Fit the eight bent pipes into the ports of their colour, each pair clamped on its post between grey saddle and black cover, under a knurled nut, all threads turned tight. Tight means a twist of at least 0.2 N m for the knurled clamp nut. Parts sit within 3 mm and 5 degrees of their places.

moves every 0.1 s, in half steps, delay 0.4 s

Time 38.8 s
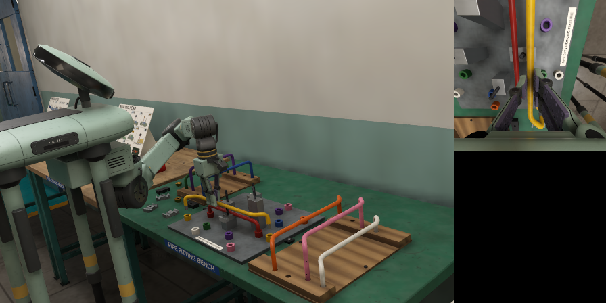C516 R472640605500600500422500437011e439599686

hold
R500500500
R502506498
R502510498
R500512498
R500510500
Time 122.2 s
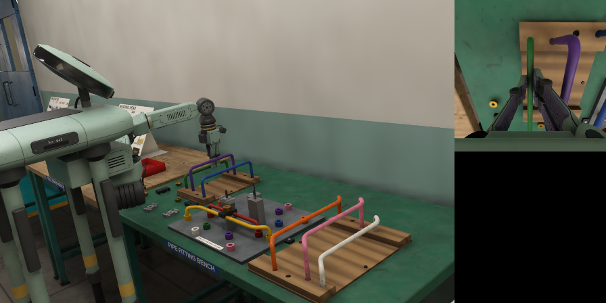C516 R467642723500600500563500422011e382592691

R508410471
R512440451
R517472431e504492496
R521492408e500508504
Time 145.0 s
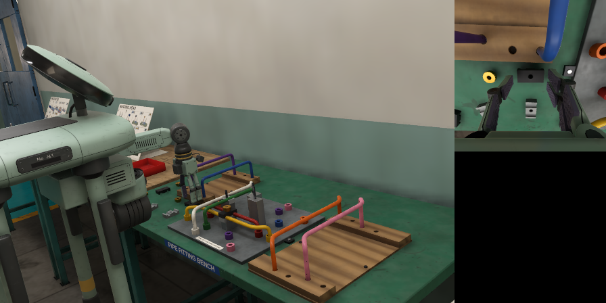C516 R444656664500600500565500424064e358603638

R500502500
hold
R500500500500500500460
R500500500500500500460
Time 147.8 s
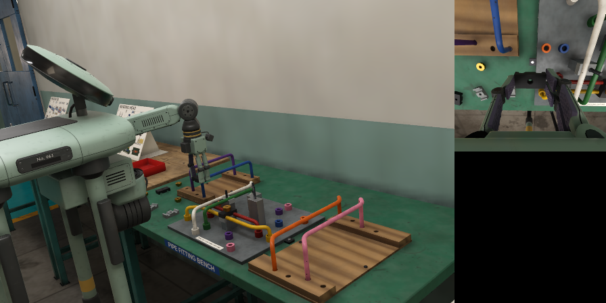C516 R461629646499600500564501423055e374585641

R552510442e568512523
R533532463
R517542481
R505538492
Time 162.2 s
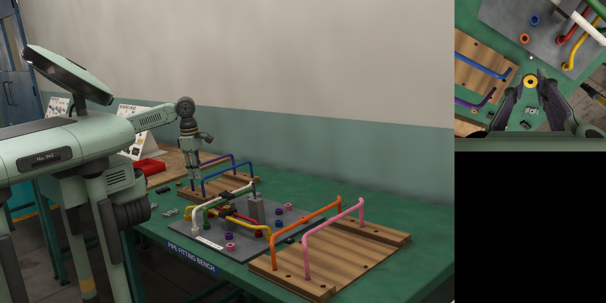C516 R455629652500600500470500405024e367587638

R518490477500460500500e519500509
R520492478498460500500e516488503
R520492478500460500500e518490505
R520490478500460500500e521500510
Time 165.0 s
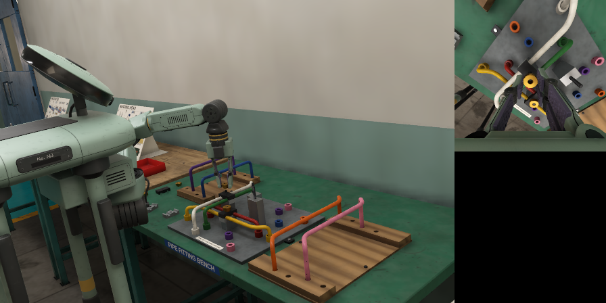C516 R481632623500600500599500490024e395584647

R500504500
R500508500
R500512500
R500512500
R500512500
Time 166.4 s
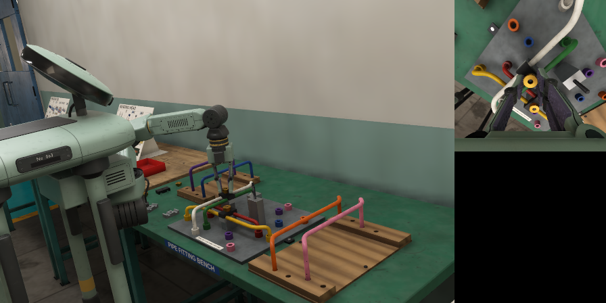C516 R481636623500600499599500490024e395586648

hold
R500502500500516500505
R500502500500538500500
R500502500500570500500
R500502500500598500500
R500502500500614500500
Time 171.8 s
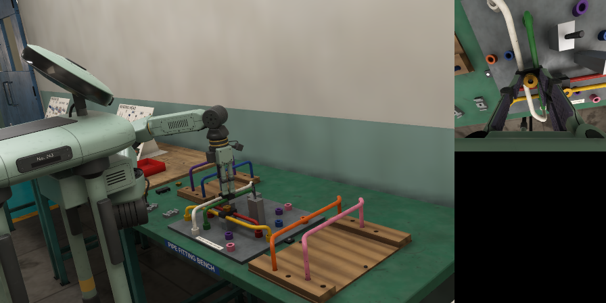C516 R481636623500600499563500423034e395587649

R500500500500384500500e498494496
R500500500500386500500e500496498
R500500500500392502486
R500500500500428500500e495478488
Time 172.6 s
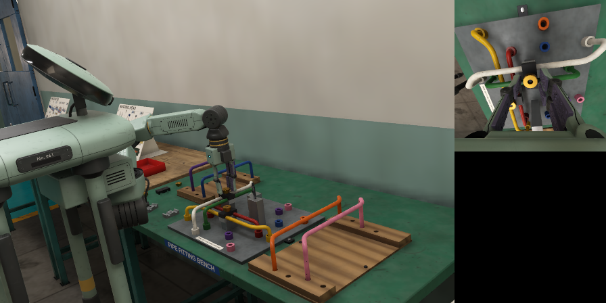C516 R481636623500600500575500566030e394583647

R500500500500614500495e522560526
R500500500500612498500e513542517
R500498500498612498500e507526510
R500498500500612500500e500500500
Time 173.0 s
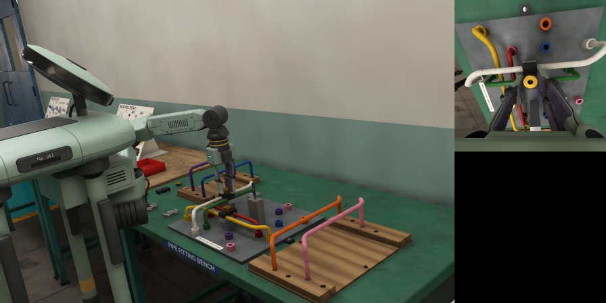C516 R481636623500600500589500546024e395588649

R500498500500616500500e500500500
R500498500500614498500e498498498
R500498500500616498500e498498498
R500498500500616500500e498502502
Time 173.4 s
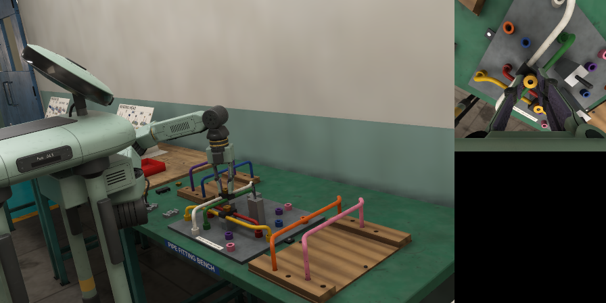C516 R481636623500600500595500469024e398596653

R500498500498612500500e498498500
R500498500498612500500e500500500
R498498500500612500500e498500500
R498498500500614500500e498498500
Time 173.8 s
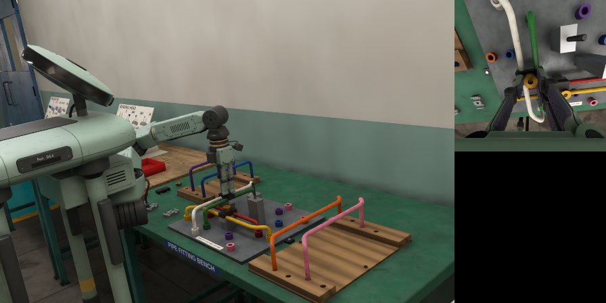C516 R481636623500600500542500409024e398596652

R498498500500614500500e500500500
R498498500500614500500e498496498
R498498500500614500500e500502500
R498498500500614500500e498498500
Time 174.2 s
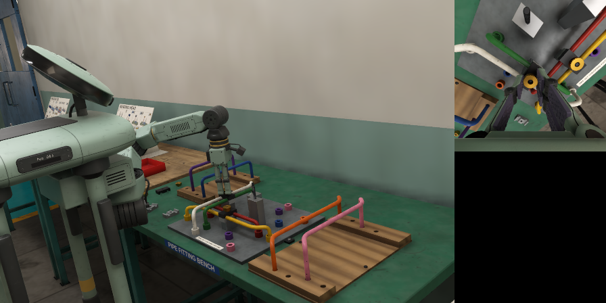C516 R481636623500600500464500407024e398596653

R498498500500612500500e498496498
R498498500500616500500e500500500
R498498500500616500500e498496498
R498498502500614500500e500500500
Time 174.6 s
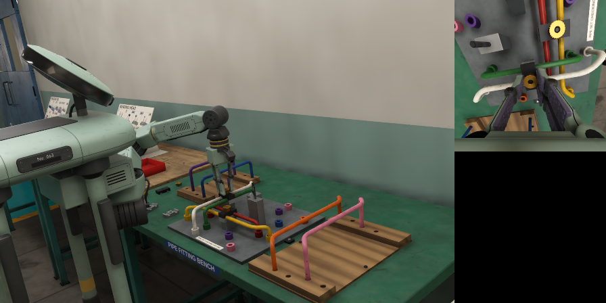C516 R481636623500600500407500462024e398596652

R498498502500614500500e498498500
R500498502500614500500e498498500
R500498502500606498500e498500500
R500498502500570498500
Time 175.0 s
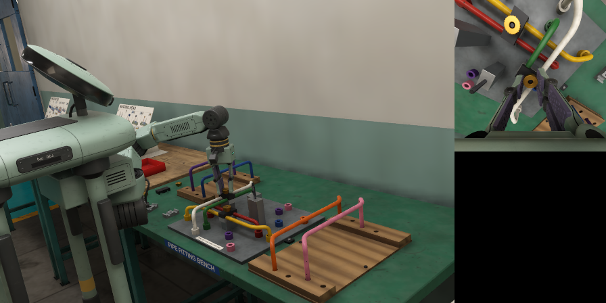C516 R481636623500600500413500550024e398596652

hold
R500498502500506500500
R500498502500500500500
R500498502500496500510
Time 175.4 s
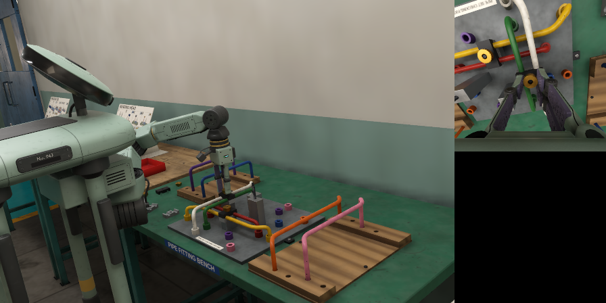C516 R481636623500600500465500594024e398596652

R500498502500482500500
R500498500500462500500
R500500498500430500500e487464485
R500502500500404500500
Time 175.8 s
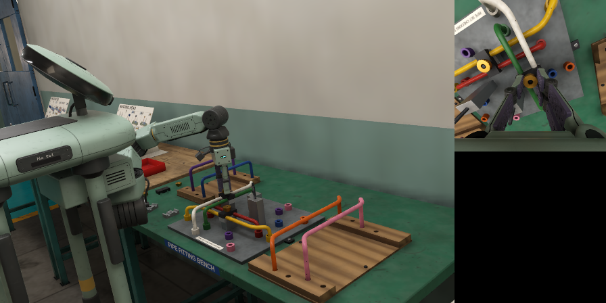C516 R481636623500600499477501597024e398597653

R500500500500390500500e487462483
R500498500500388500500e493476488
R500500500500386500500e498496498
R498500500498384500500e498498498
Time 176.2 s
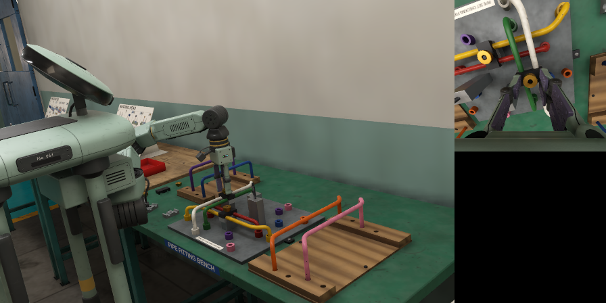C516 R481636623500600500452500588034e397593651

R500500500498388500500e498500500
R500500500500388500500e502508504
R500500500500388502500e502502502
R500500500500388502500e500496498
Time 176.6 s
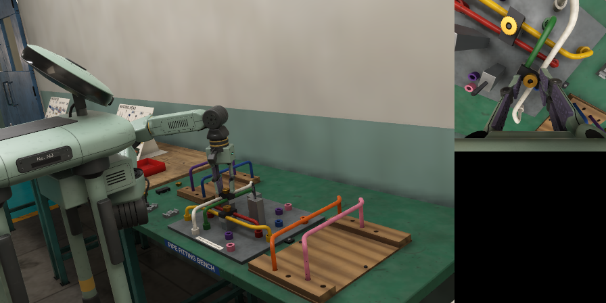C516 R481636623500600500401500517034e395587649

R500500500500386500500e500498498
R500500500500386500500e496496498
R500500502500388500500e498500500
R500500500500384500500e502506502
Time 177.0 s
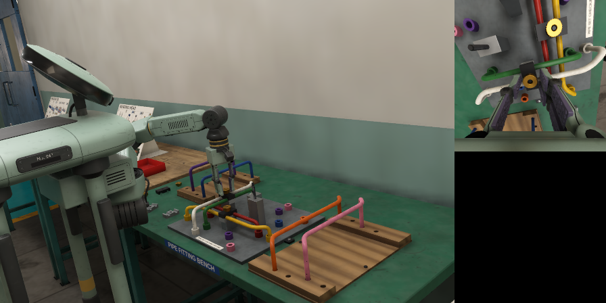C516 R481636623500600499414500449034e395588649

R500500500500386500500e500502500
R500500500500386502500e502502502
R500500500500386502500e500494498
R500500500500388500500e500500500
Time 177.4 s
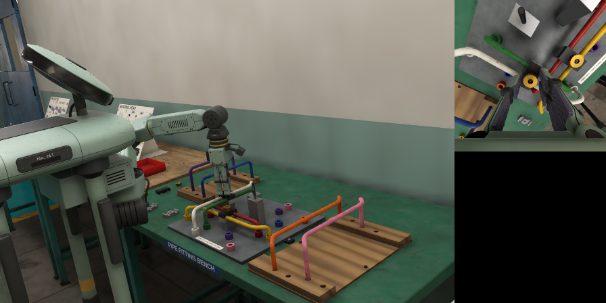C516 R481636623500600499478499402034e395587649

R500500500500388500500e500508504
R500500500500386500500e500504502
R500500500500386502500e500496498
R500500500500386502500e500498500
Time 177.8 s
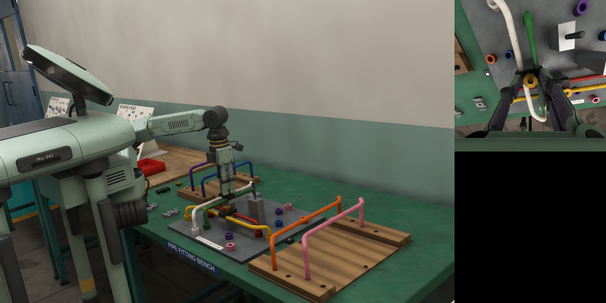C516 R481636623500600499563500422034e395587649

R500500500500386500500e498496498
R500500500500384500500e498500500
R500500500500386500500e495486492
R500500500500394500486
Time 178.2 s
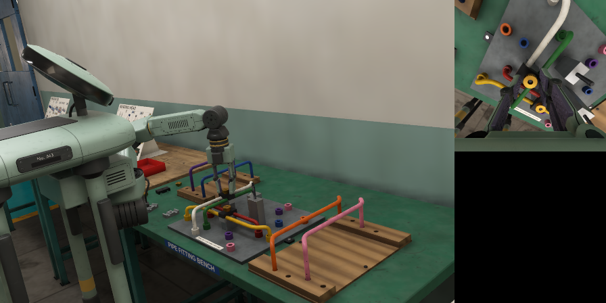C516 R481636623500600499598500482034e395587649

R500500500500428500500
R500500500500476500500
R500500500500536500500
R500500500500584500500e514548525
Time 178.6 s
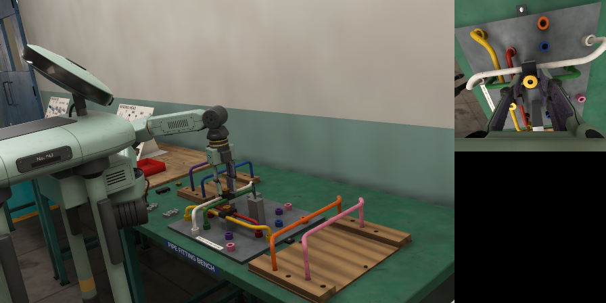C516 R481636623500600499575500567034e394584647

R500500500500610500500
R500500500500616500495
R500500500500614500500
R500500500500612498500e509526509
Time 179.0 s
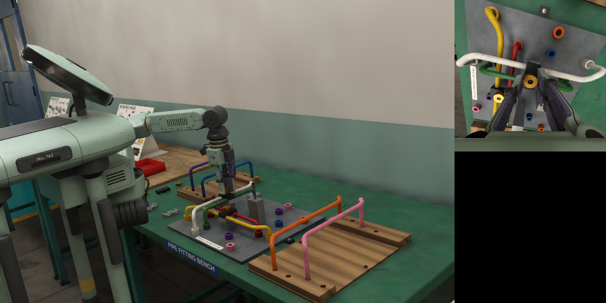C516 R481636623500600500566500575025e394583646

R500500500498614498500e500502500
R500500500500614500500e500504502
R500500500500616500500e500500500
R500500500500614500500e502500500
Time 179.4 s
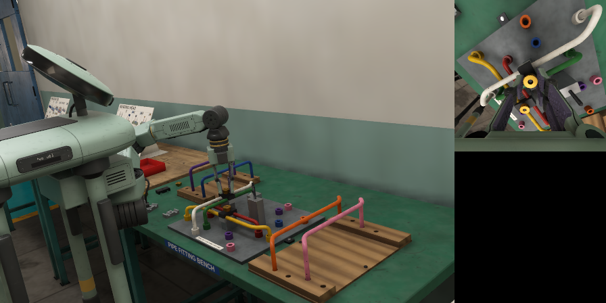C516 R481636623500600500600500506024e398594652

R500500500500612500500e498498500
R500500500498614500500e498498500
R500500500498614500500e498504502
R498500500500612498500e498498498
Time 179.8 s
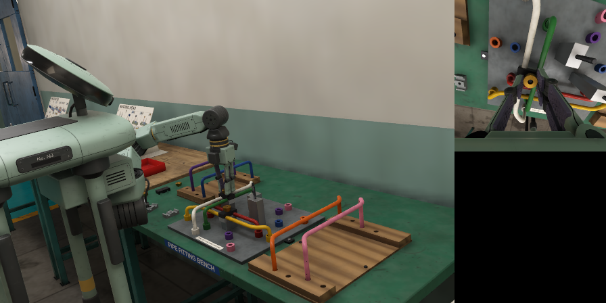C516 R481636623500600500565500424024e398595652

R498500500500612498500e504510502
R498500500500616500500e500506502
R498500500500614500500e504502500
R498500500500612500500e500500500
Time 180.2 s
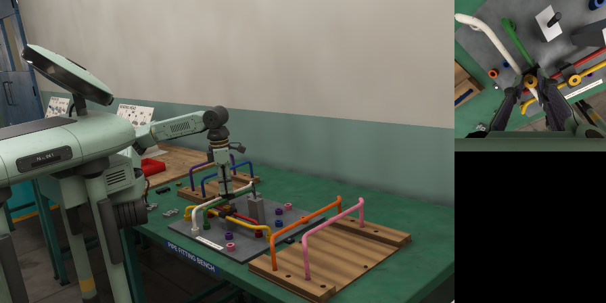C516 R481636623500600499500499400024e398595652

R498498500500614500500e500496498
R498498500500612500500e502500500
R498498500500612500500e498494498
R498498500500616500500e500500500
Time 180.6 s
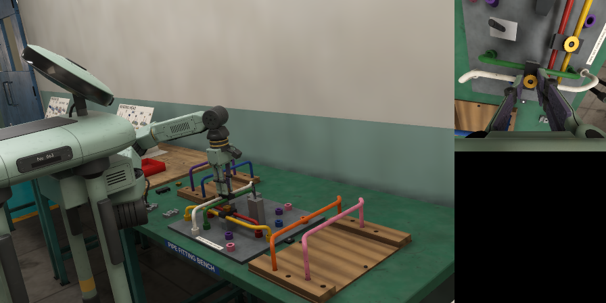C516 R481636623500600499421500439024e398596653

R498498500500614500500e500498500
R498498502500612500500e498494498
R498498502500614498500e500502500
R500498502500608498500e496494496
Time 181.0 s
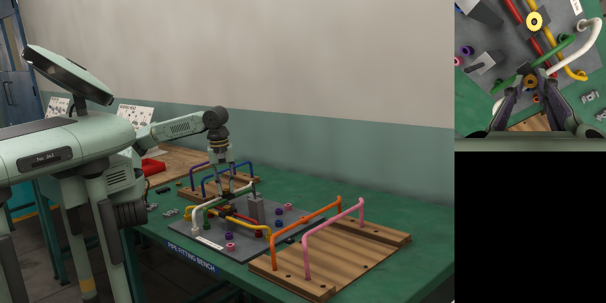C516 R481636623500600499400500504024e398596653

R500498502500570500500e496488496
hold
R500498502502504500500
hold
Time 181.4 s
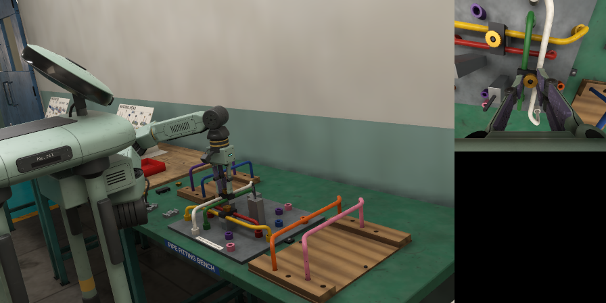C516 R481636623500600499434501575024e398596653

R500498502500498500510
R500500502500482500500
R500500502500462500500
R500502500502432500500
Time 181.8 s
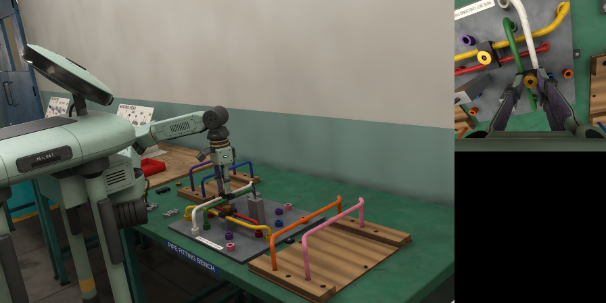C516 R481636623500600499460501592024e398595652

R500500498502406500500e484450477
R500500498500392500500e489468485
R500498500500390500500e498498498
R500500500498390500500e500504502
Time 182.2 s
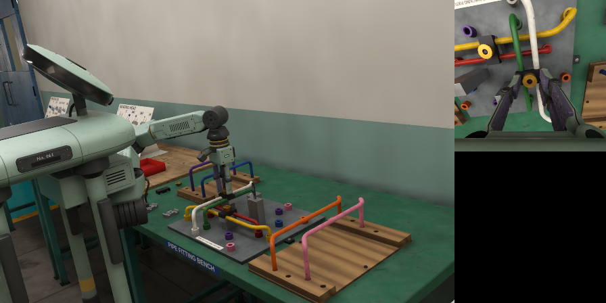C516 R481636623500600499445501583034e397593652

R500500500500392500500e500504502
R498500500500390500500e498498498
R500502500500390500500e500500500
R500500500500388502500e502498500
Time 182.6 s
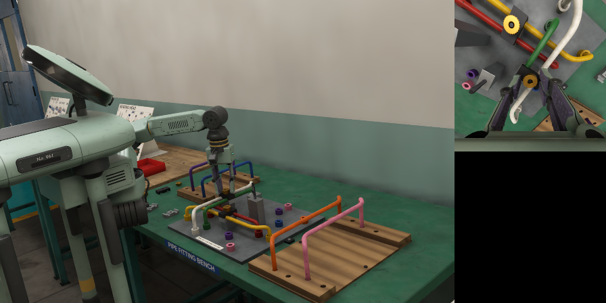C516 R481636623500600500403500522034e395588649

R500500500500388500500e500496498
R500500500500390500500e500502500
R500500500500392500500e498500500
R500500500500390500500e500500500
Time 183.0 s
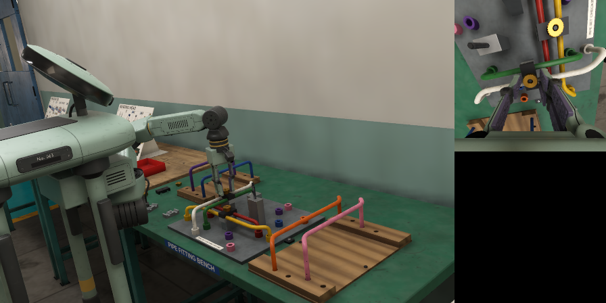C516 R481637623500600500415500447034e395588649

R500500500500390500500e500500500
R500500500500390500500e500496498
R500500500500390500500e500504502
R500500500500390500500e500498498
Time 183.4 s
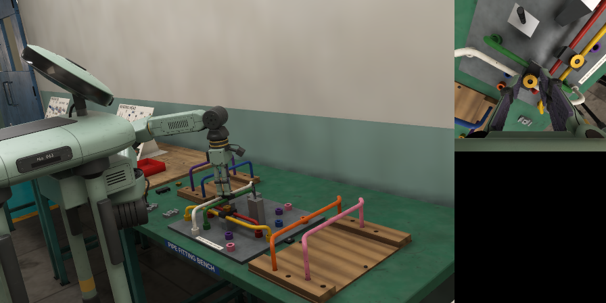C516 R481637623500600500478500403035e395587649

R500500500498390500500e500500500
R500500500500390502500e502508506
R500500500500390500500e502504502
R500500500500388500500e500502500
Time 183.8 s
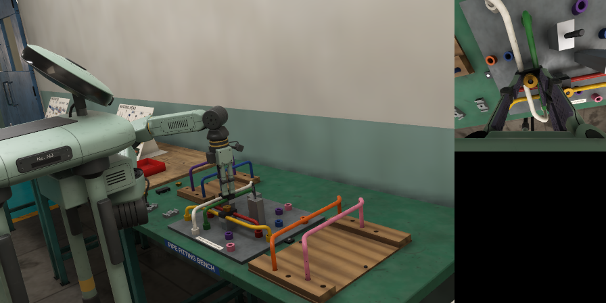C516 R481637623500600500553500415034e395587649

R500498500500388500500e500500500
R500500500500392500500e500496498
R500502500500392502500e500492496
R500500500500392502500e498488494
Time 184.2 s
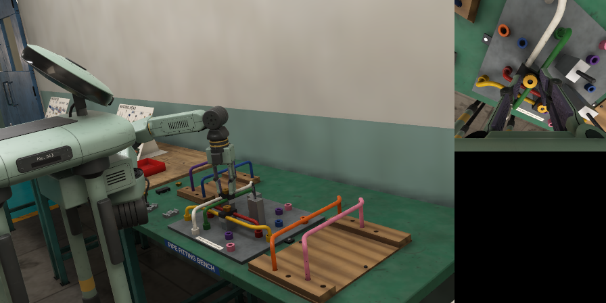C516 R481637623500600500597500477035e395588649

R500500500500398500486
R500500500500430500500
R500498500500476500500
R500500500498538500500
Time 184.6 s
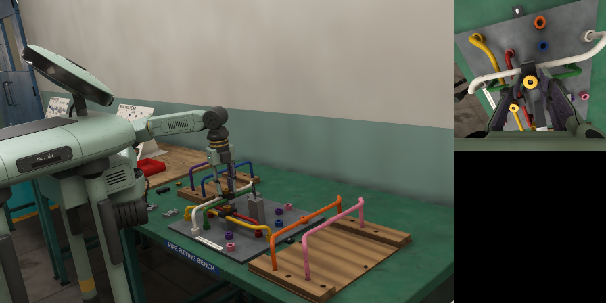C516 R481637623500600500585500553034e395587648

R500500500500586500500e512550527
R500500500500608498500
R500500500500612498495
R500500500500616500500
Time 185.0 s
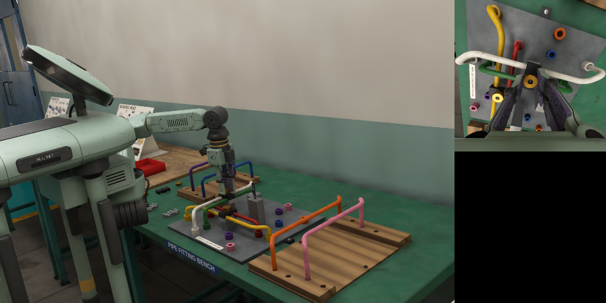C516 R481637623500600500560500580025e394582646

R500500500500614500500e509528511
R500500500500614500500e500504502
R500500500500612498500e496502500
R500500500500614498500e496496498
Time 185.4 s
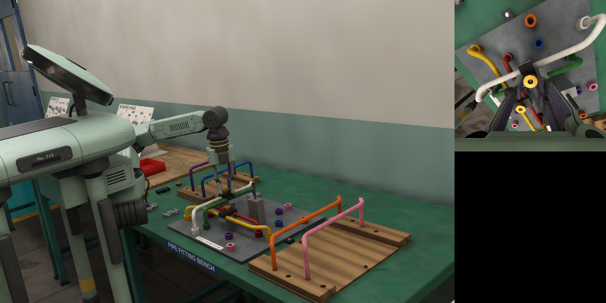C516 R481637623500600500600500507024e398595652

R500500500500612500500e500500500
R500500500500612500500e498500500
R500500500500614500500e498496498
R500500500500614500500e500500500
